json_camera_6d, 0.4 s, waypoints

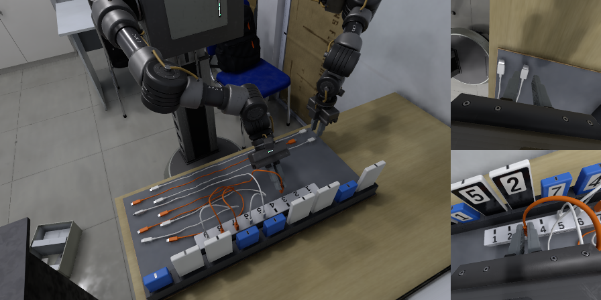R 164 104 811, 37 93 1, -90 36 -23, 8. L 339 -74 1017, 2 68 73, 42 66 -63, 25. Base. Camera 1529, -5 -67 -74
{"right": {"position": [0.164, 0.104, 0.811], "rotation": [0.215, -0.077, -0.974, -0.903, 0.363, -0.228], "gripper": 0.008}, "left": {"position": [0.339, -0.074, 1.017], "rotation": [0.907, -0.322, 0.271, 0.421, 0.657, -0.626], "gripper": 0.025}, "base": [0.000, 0.000, 0.000]}

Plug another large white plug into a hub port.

{"right": {"position": [0.171, 0.135, 0.799], "rotation": [0.235, -0.083, -0.968, -0.905, 0.345, -0.249], "gripper": 0.000}, "left": {"position": [0.341, -0.063, 1.033], "rotation": [0.906, -0.339, 0.255, 0.422, 0.654, -0.628], "gripper": 0.025}, "base": [0.000, 0.000, 0.000]}
